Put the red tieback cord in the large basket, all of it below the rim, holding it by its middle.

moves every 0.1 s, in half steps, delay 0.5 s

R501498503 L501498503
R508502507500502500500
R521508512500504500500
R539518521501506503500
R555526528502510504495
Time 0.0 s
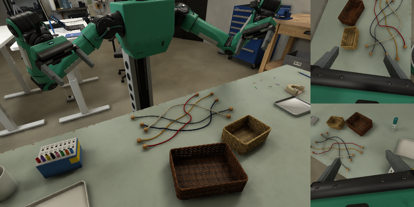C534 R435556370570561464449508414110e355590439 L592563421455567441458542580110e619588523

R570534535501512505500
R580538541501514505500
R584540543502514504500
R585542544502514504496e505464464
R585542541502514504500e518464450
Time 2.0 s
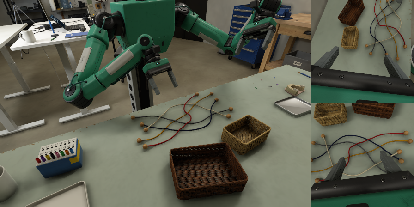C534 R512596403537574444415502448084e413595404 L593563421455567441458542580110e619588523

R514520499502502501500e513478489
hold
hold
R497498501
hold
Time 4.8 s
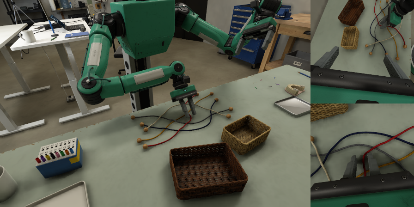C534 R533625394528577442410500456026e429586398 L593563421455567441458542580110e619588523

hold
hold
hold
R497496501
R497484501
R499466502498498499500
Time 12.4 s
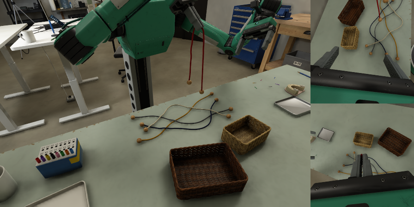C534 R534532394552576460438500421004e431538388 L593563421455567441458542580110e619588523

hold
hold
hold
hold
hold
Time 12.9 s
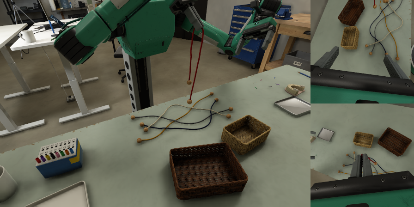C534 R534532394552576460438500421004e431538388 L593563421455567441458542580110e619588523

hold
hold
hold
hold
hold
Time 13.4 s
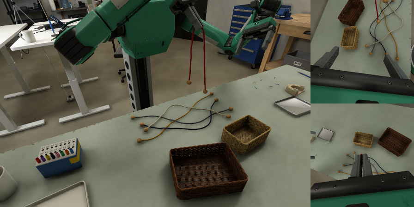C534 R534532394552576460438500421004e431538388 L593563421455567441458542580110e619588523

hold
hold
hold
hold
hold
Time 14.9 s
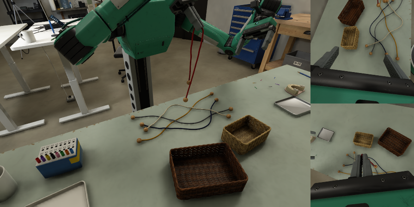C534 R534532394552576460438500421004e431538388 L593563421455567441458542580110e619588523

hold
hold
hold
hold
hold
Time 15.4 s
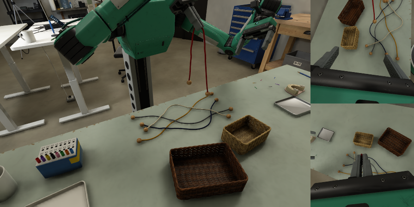C534 R534532394552576460438500421004e431538388 L593563421455567441458542580110e619588523

hold
hold
hold
hold
hold
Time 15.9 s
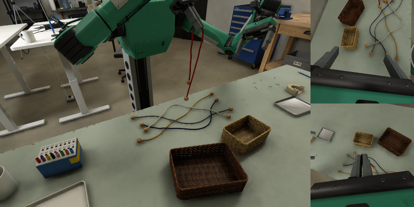C534 R534532394552576460438500421004e431538388 L593563421455567441458542580110e619588523

hold
hold
hold
hold
hold
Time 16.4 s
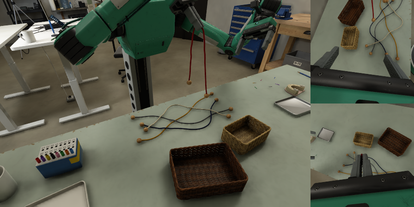C534 R534532394552576460438500421004e431538388 L593563421455567441458542580110e619588523

hold
hold
hold
hold
hold
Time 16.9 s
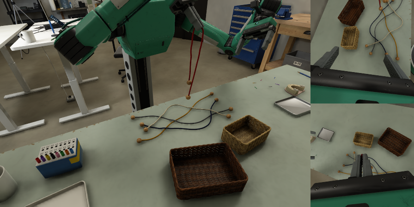C534 R534532394552576460438500421004e431538388 L593563421455567441458542580110e619588523

hold
hold
hold
hold
hold
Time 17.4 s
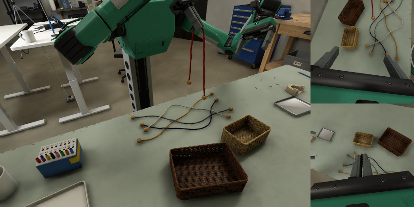C534 R534532394552576460438500421004e431538388 L593563421455567441458542580110e619588523

hold
hold
hold
hold
hold
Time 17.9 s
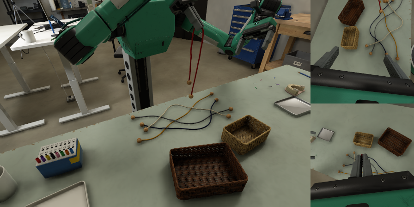C534 R534532394552576460438500421004e431538388 L593563421455567441458542580110e619588523

hold
hold
hold
hold
hold
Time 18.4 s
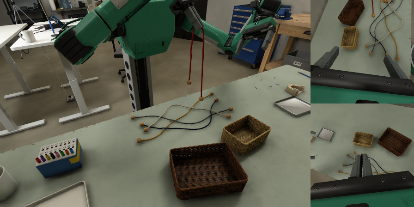C534 R534532394552576460438500421004e431538388 L593563421455567441458542580110e619588523

hold
hold
hold
hold
hold
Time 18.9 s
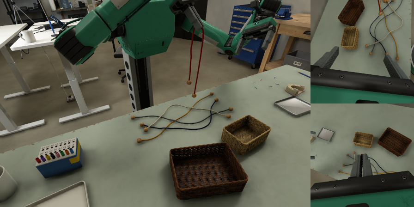C534 R534532394552576460438500421004e431538388 L593563421455567441458542580110e619588523

hold
hold
hold
hold
hold
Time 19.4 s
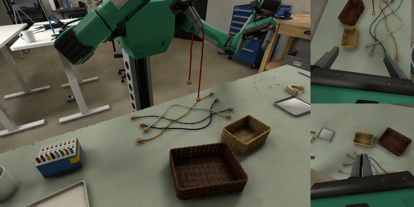C534 R534532394552576460438500421004e431538388 L593563421455567441458542580110e619588523

hold
hold
hold
hold
hold
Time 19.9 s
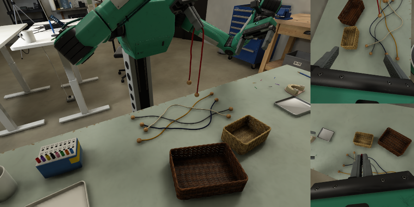C534 R534532394552576460438500421004e431538388 L593563421455567441458542580110e619588523

hold
hold
hold
hold
hold
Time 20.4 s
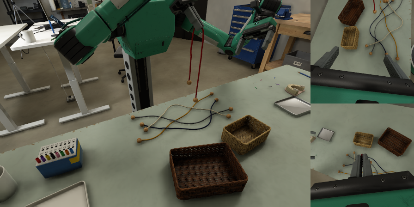C534 R534532394552576460438500421004e431538388 L593563421455567441458542580110e619588523

hold
hold
hold
hold
hold
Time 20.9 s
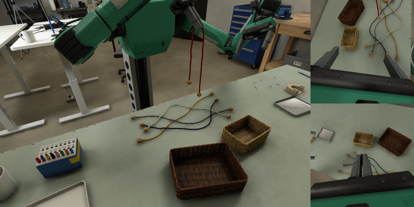C534 R534532394552576460438500421004e431538388 L593563421455567441458542580110e619588523

hold
hold
hold
hold
hold
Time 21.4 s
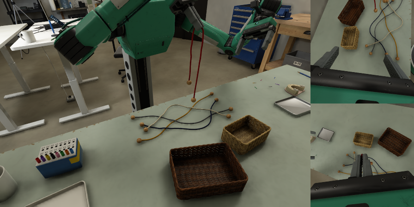C534 R534532394552576460438500421004e431538388 L593563421455567441458542580110e619588523

hold
hold
hold
hold
hold
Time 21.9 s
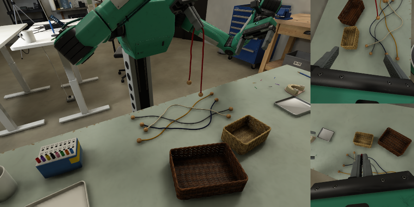C534 R534532394552576460438500421004e431538388 L593563421455567441458542580110e619588523

hold
hold
hold
hold
hold
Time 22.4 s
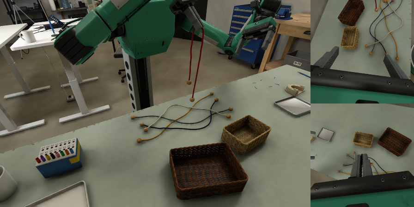C534 R534532394552576460438500421004e431538388 L593563421455567441458542580110e619588523

hold
hold
hold
hold
hold
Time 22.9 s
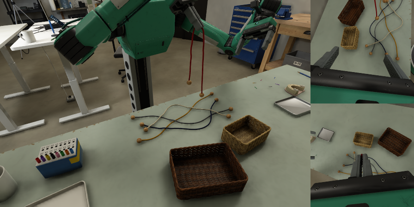C534 R534532394552576460438500421004e431538388 L593563421455567441458542580110e619588523

hold
hold
hold
hold
hold
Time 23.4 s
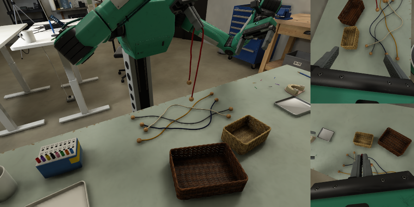C534 R534532394552576460438500421004e431538388 L593563421455567441458542580110e619588523

hold
hold
hold
hold
hold
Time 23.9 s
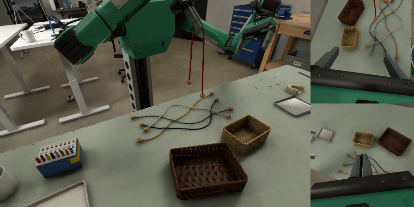C534 R534532394552576460438500421004e431538388 L593563421455567441458542580110e619588523

hold
hold
hold
hold
hold
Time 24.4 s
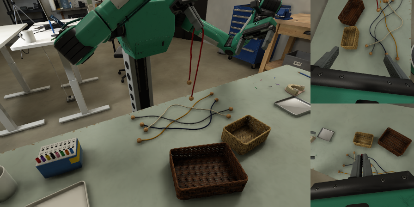C534 R534532394552576460438500421004e431538388 L593563421455567441458542580110e619588523

hold
hold
hold
hold
hold
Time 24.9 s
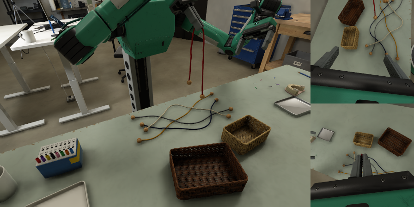C534 R534532394552576460438500421004e431538388 L593563421455567441458542580110e619588523

hold
hold
hold
hold
hold
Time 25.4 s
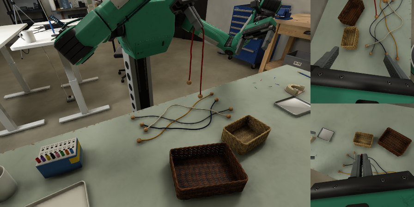C534 R534532394552576460438500421004e431538388 L593563421455567441458542580110e619588523

hold
hold
hold
hold
hold
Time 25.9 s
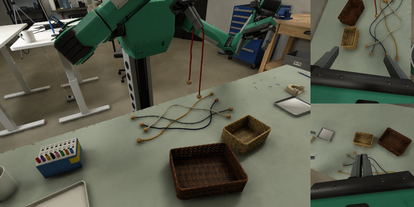C534 R534532394552576460438500421004e431538388 L593563421455567441458542580110e619588523

hold
R497498498
R497498493
R496498484
R497498475
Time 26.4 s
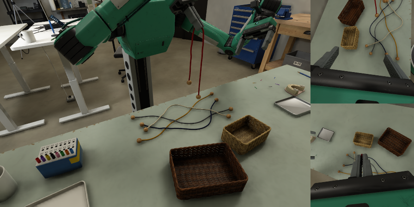C534 R534532394552576460438500421004e431538388 L593563421455567441458542580110e619588523

R494498464498500499500
R494500455
R493498445499500497500
R492498435
R491498425
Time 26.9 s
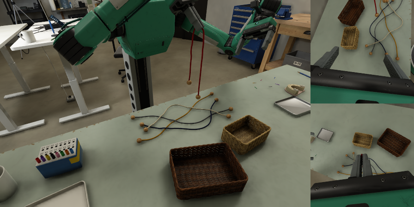C534 R534532390552576460438500421004e430539388 L593563421455567441458542580110e619588523

R492498416498500499500
R490498408
R491498402
R491498402497502498500
R491498406
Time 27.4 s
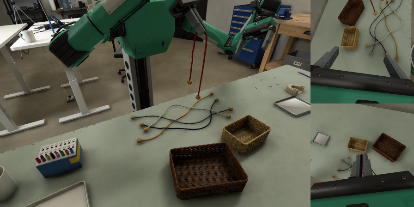C534 R532532374552575459439500421004e425541388 L593563421455567441458542580110e619588523

R491498413
R492498420499500497500
R493498433
R494498443
R496506453497500498500
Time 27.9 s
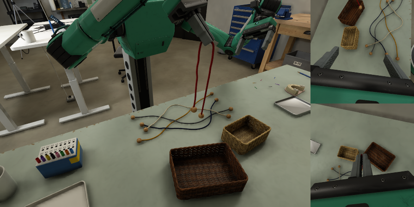C534 R530532348553574458438500421004e424542388 L593563421455567441458542580110e619588523

R495520462
R496542472
R497560482
R499578490
R499588497498500499500
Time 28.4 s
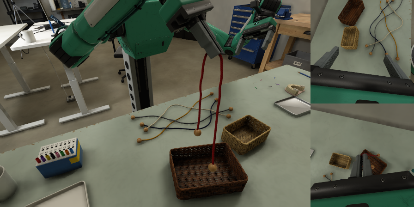C534 R529533330554573458439500421004e427541388 L593563421455567441458542580110e619588523

R502594501
R505596503500500500500
R508596502503500502500
R512598503504500505500
R513598501504500505500
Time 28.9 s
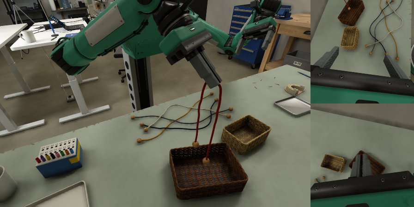C534 R529550325554572457438500421004e423550388 L593563421455567441458542580110e619588523

R513596501504500505500
R512596503504500505500
R514596504503500507500
R512594503503500507500
R511594502504500505500
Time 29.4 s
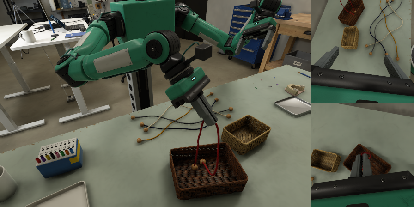C534 R531577325552575459438500421004e423562390 L593563421455567441458542580110e619588523

R508584502
R506574501501500503500
R503558502
R503544502
R502528501
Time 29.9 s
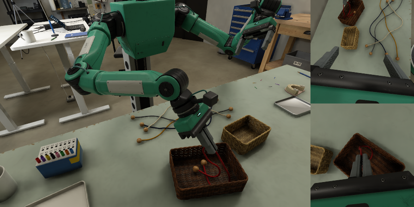C534 R535603325549579462439500421004e428571392 L593563421455567441458542580110e619588523

R499516502
hold
R499500502
hold
hold
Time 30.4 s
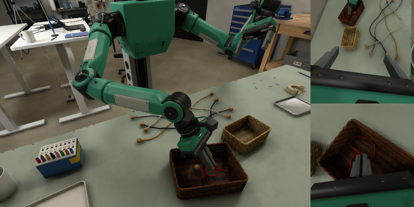C534 R537618324547580463439500421004e430577394 L593563421455567441458542580110e619588523

hold
hold
hold
R498496503
hold
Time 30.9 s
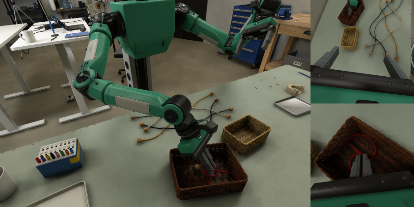C534 R537619324547580463439500421004e430578394 L593563421455567441458542580110e619588523

R499498502
hold
hold
hold
R499496502500500500528
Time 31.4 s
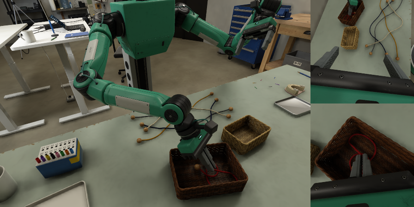C534 R537619325547580463439500421004e430578394 L593563421455567441458542580110e619588523

hold
R499498502
hold
R498492503
R494478506
R490458508500500500507
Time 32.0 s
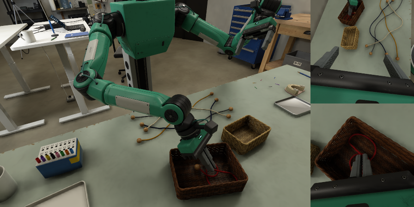C534 R537619325547580463439500421022e430577394 L593563421455567441458542580110e619588523

R486442512
R480428514499500497520
R478424517
R475420518499500497523
R476416521498500496500
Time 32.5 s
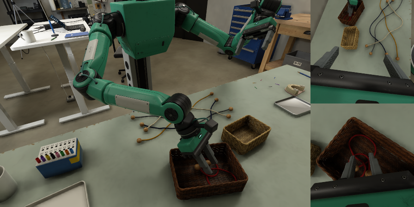C534 R536617325547580463439500421032e429576394 L593563421455567441458542580110e619588523

R476422521497500498526
R475428518497500498500
R481442516499500497512
R484458511
R492476509
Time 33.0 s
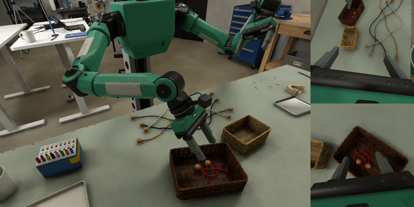C534 R531597329549578462439500421078e420569392 L593563421455567441458542580110e619588523

R495490504498500499500
hold
R499498502
hold
hold
